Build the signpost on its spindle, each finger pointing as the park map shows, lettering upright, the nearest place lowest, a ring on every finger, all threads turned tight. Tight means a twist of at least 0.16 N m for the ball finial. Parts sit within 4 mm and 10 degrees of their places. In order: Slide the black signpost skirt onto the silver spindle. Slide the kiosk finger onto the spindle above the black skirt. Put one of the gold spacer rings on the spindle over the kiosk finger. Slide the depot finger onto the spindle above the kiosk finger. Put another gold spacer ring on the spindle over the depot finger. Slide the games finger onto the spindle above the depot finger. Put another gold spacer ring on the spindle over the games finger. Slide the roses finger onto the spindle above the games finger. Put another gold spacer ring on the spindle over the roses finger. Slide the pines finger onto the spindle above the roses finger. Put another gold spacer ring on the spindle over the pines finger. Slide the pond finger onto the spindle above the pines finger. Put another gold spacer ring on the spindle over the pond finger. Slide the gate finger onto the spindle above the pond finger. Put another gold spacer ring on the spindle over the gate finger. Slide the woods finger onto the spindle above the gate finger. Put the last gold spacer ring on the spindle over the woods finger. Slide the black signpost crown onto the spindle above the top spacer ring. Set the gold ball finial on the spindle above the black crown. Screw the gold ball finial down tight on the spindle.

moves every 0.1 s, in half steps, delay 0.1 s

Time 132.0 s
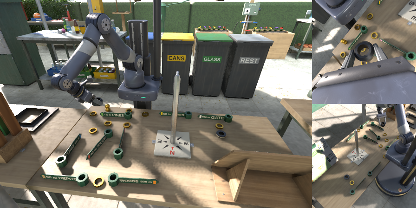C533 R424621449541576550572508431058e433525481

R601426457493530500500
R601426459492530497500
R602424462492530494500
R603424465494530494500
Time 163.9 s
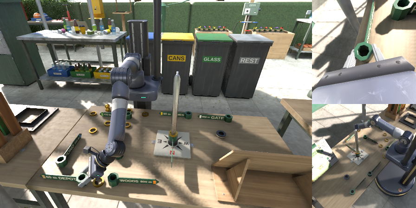C533 R411680368427565478471499596048e456585443

R502458501
R504420498498492503500
R509392497498482506500
R524376492499468509500
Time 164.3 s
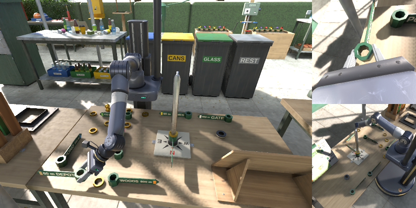C533 R412665367428564473464500593048e457570446

R541376489499454509500
R560382492496446507500
R574390497493446503500
R587400500494446498500
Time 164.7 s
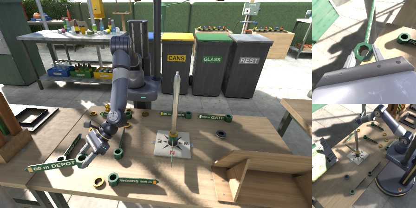C533 R425640365441560445432500573048e459545458

R593404502495446497500
R595408508493448496500
R599408513492448494500
R600412519493450493500
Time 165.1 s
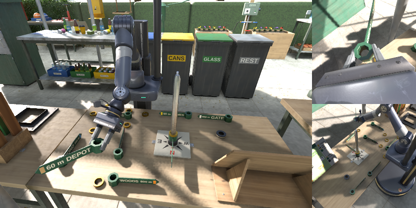C533 R446620367471558424408506540048e461527473

R600412523493452493500
R599412528493454493500
R599410532493454493500
R598408537492454494500
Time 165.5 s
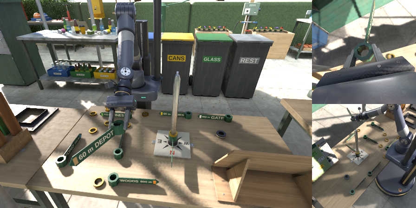C533 R468602373503555417401512504048e462516488

R595408542492456497500
R595410549492456497500
R594412558492456497500
R589416564493456500500
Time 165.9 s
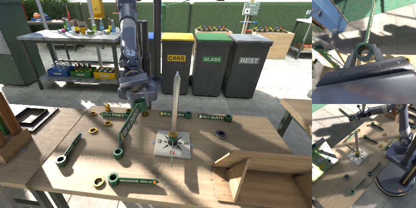C533 R489584384532551420405513471048e463509503

R586420569495456504500
R585428578497454505500
R585434585497454508500
R579446594498454511500
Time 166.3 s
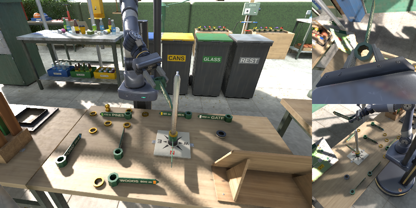C533 R508569401555552435420508440048e462505517

R576458599501452513500
R566476596504456515500
R554490584505462518500
R537496560503472514500
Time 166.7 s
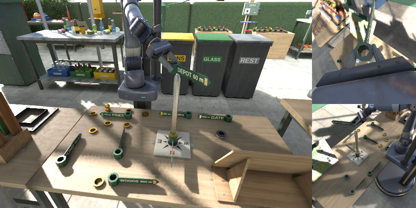C533 R523565422566561456443502418048e462504526

R522498536502482508500
R509498516
R503496502500498500500
hold
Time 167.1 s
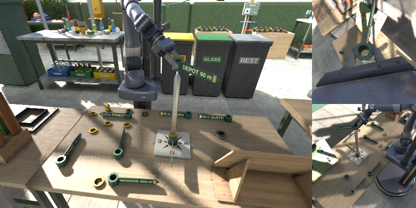C533 R526565427566565463450501413048e462504527

R498496499
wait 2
R496512499499500497500
R494530498
R494542498499500497500
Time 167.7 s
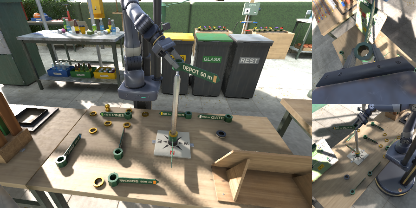C533 R525567427567564463450501413048e462504526

R497550501
R497556501
R499566502
R497582501
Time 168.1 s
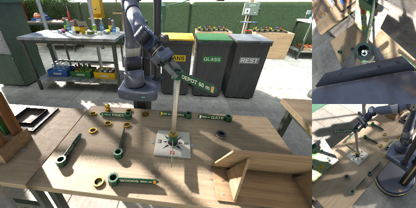C533 R525579427567564463451502413048e464505521

R497602501
R497608501
R497610501
R497610501
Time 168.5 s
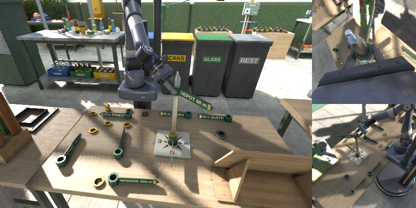C533 R525602427567564463451502413048e468508507

R497610501
R496608499
R494608501
R497610501
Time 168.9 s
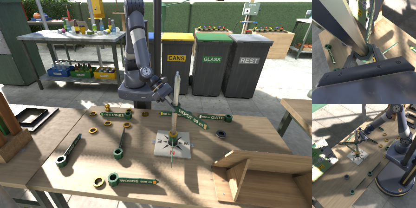C533 R525627427567564463451502413048e474518488

R497608501
R497600501
R497590501
R497562501
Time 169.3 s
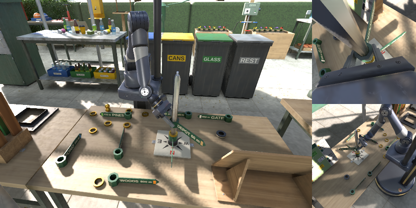C533 R525651427567564463450502413048e479533470

R497536501498502499514
R497514501
hold
hold
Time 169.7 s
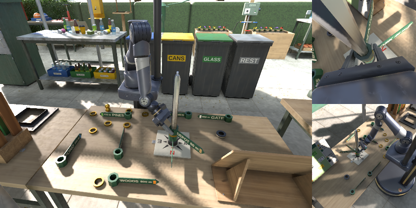C533 R525658427567564462450501414062e480538466

hold
hold
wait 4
R490482508
R478466514
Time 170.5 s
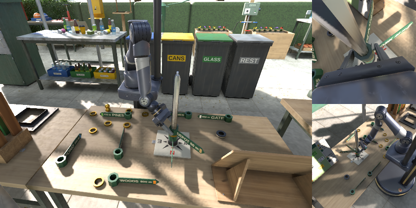C533 R524657428567564462450501414062e480536467

R456450526500498500500
R437446530
R427464512502496497500
R421488481504494493503
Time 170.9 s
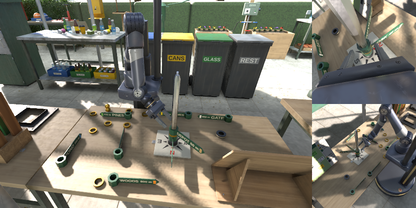C533 R512647432568563463451502413062e469527473

R410504452504498493500
R398510432502506497500
R393512422501512498500
R390512420500514500500
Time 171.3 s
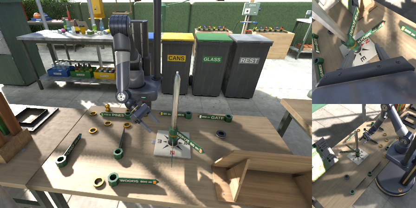C533 R491649418569562463449506414065e453532468

R391510422499516502500
R391510422499516502500
R389512421498516503500
R390512424498514503500
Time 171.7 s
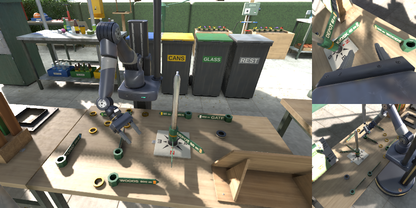C533 R467652401564562455439505421065e440539464

R390514427495514504500
R388518426495514504500
R391526425498514503500
R400534426499512504500
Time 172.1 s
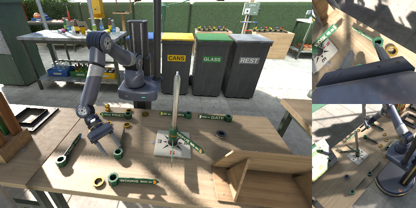C533 R443656384558563448432502427065e428551461

R420542432499508504500
R442546442501506503500
R468538462
R487524479
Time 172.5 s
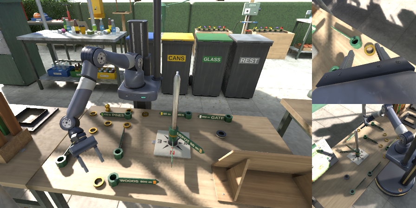C533 R429666372554564446429501430065e422566456

R498510492
R501502498
hold
hold
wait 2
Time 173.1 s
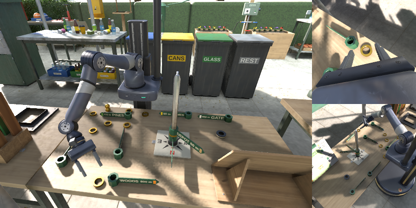C533 R429667370554564445429501430065e422568455

R502498501
hold
R502498501
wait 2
R512506489502500501500
R522516478
R521542480
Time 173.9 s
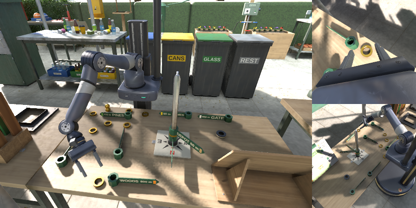C533 R431668369554565446429501430065e424570454

R512562489
R508558496
R503536499
R499516502500502500500
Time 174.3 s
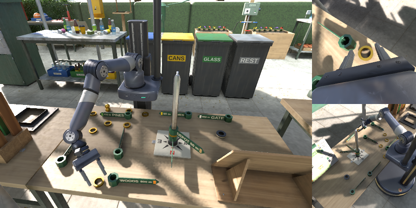C533 R433680366554565446429501430065e424580451

R499504502
hold
R501498503500500500472
hold
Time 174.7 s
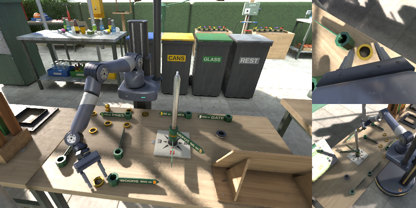C533 R433681366553565446428501431065e424581451

hold
hold
R500498500
hold
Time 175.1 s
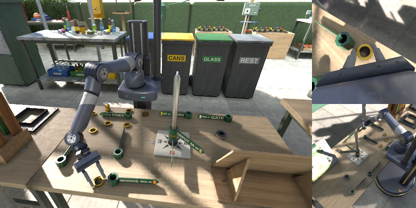C533 R433681366553565446428501431049e424581451

hold
hold
R499482502
R501460503
R507426504500498500500
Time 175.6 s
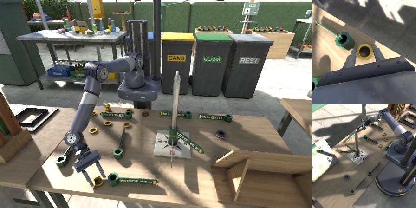C533 R433679366553565446428501431049e424577452

R517402507500494500500
R533386515500490500500
R549388523502488501500
R559388530502486501500
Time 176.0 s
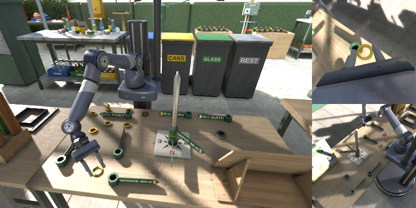C533 R438658368556565448431501427049e429558456

R565394536502486501500
R567398540502486501500
R572400543503486502500
R575404543503486502500
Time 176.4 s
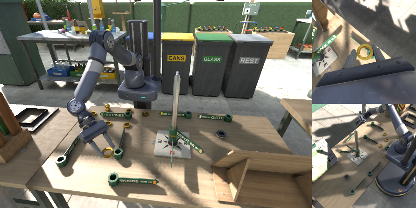C533 R452635376560567455439501421049e438539465

R575406543501488503500
R574406544501490503500
R575404545499492502500
R575406543499494502500
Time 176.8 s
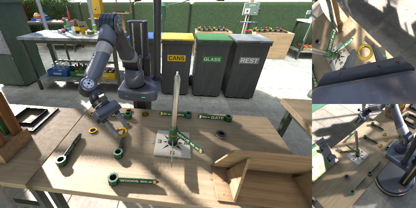C533 R469615385561568460446500416049e448524478

R575404543497496501500
R574406544
R571408545496500499500
R572410548494500498500
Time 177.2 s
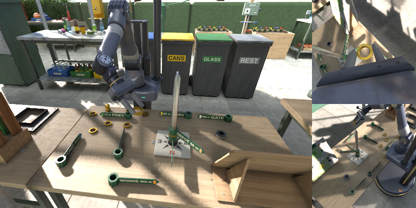C533 R485594394562568460447498415049e456513494

R574410552495500497500
R575414557496500495500
R576422563496500495500
R579432572499500494500
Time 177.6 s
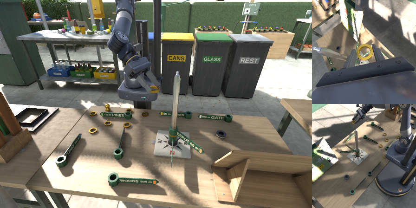C533 R502575406563565457447496416049e461506512

R582446576502500494500
R577468575503498495500
R567488566504496498500
R546498547504496498500
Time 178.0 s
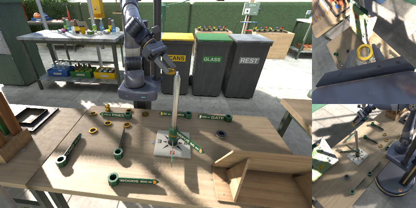C533 R519566422565564458447499415049e462504526

R526502529503496499500
R510504514
hold
hold
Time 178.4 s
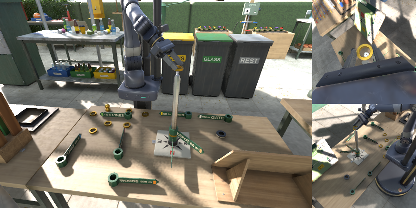C533 R524567427566564461449500414049e461504527

hold
hold
hold
R497500501
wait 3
R497512501501500498500
R499530502
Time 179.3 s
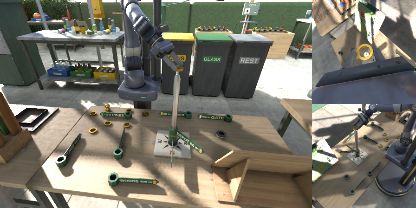C533 R524567427566564461449500414049e462504527

R500546500
R500556500502500501500
R497572501
R497586501
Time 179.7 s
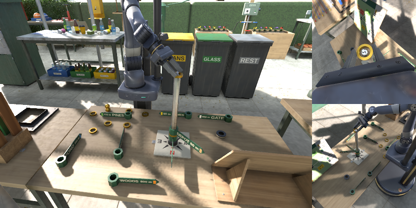C533 R524578427566565462449501414049e463504522

R499602502
R499610502
R497614501
R497618501
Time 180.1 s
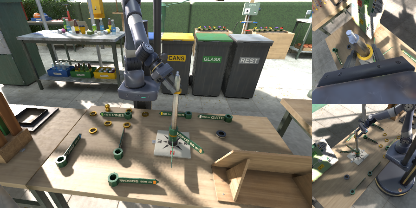C533 R524601427566565462449501414049e467508508

R497616501
R498614503
R498616503
R499614502
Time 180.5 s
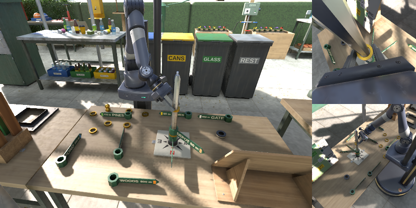C533 R524627428566565462449502414049e474517488

R497598501498500499500
R497582501
R499556502
R499534502500500500515
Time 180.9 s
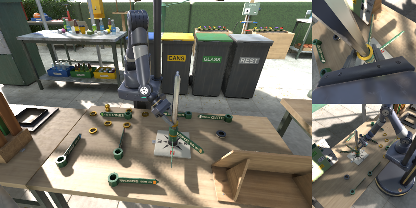C533 R524648428566565462449502414049e478530473

R499514502
hold
hold
hold
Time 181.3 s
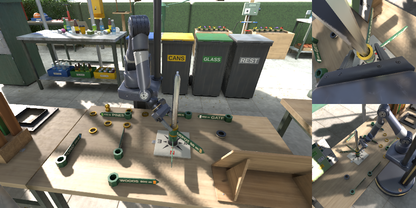C533 R524651428566565462449501414064e479531472

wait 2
R489484505
R478468512
R459454526
R446448538
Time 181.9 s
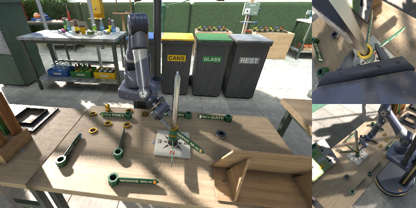C533 R521647429566565462449501414064e474526476

R458456552
R485474562499496497497
R521496581501482498497
R551514596502470501500
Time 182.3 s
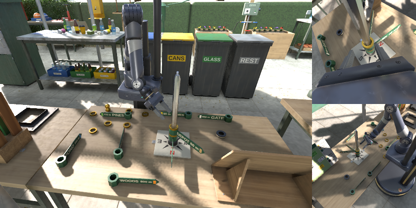C533 R514639441567564463451502413061e471519484

R571528603501460503500
R576536603498454503500
R577542601497452501500
R576546599498454499500
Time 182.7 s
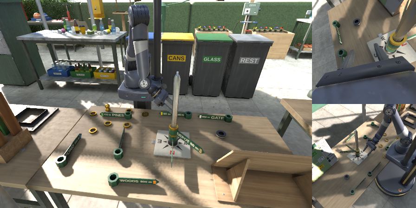C533 R530645463574566484479500402061e484524482

R574552595500454500500
R569556587500456500500
R561558579501462498500
R548554565502470497500
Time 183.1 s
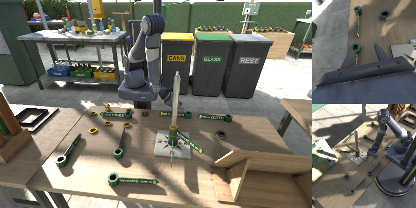C533 R546657483575566509512500401061e502536479

R531538544501480498500
R517524528500488500500
R506510513500494500500
R501502503
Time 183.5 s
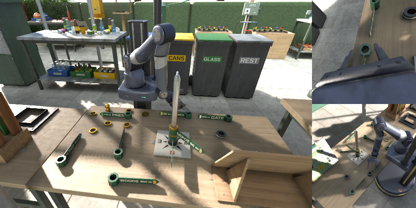C533 R552665492573565520526501403061e510542479

hold
hold
R517506504
R532516507501498498500
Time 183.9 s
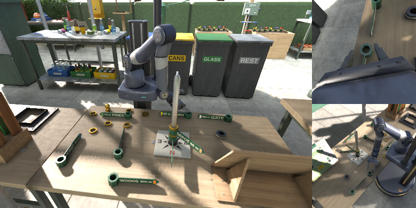C533 R553665492573565520526501403061e511543480

R529544507
R518564505
R508556503
R499538502
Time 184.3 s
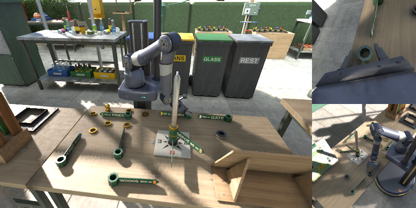C533 R558677493574564521527501404061e518554477

R497518501
hold
hold
R499498502498500499474
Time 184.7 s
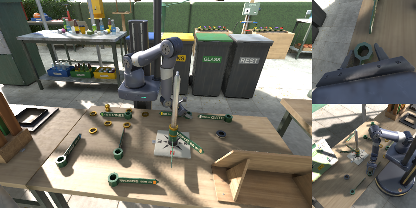C533 R558679493574564521527501404061e519557476

hold
hold
hold
hold
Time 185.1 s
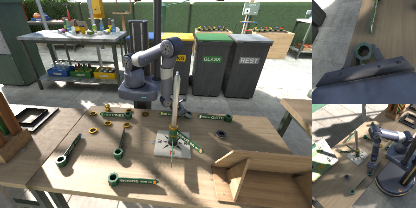C533 R558679493574564521527500404048e519557477

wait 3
R497480501
R498456499
R501420496505498496500
R502390489510494492500
